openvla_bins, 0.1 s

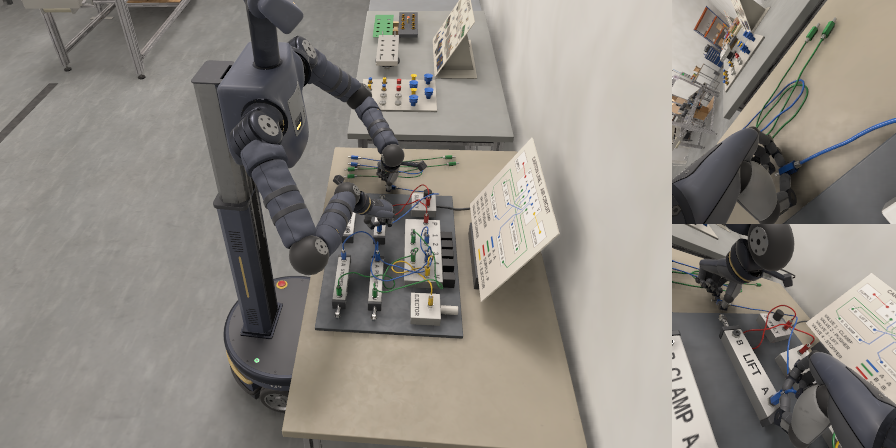R 138 8 1770, 10 70 71, 90 -37 24, 0, tips 17 38 104, 19 56 107, 7 45 63, -10 43 56, -22 42 51. L 187 -127 2028, -14 78 61, -16 59 -79, 3, tips 17 -33 106, 18 -59 107, 7 -43 73, -10 -40 65, -21 -39 59. Base. Camera 1250, -4 -75 -66

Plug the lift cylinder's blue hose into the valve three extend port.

128 128 128 128 128 128 1 128 128 128 128 128 128 128 128 128 128 128 128 128 128 128 128 128 128 128 128 128 0 128 127 128 128 129 128 128 128 128 128 128 128 128 128 128 128 128 128
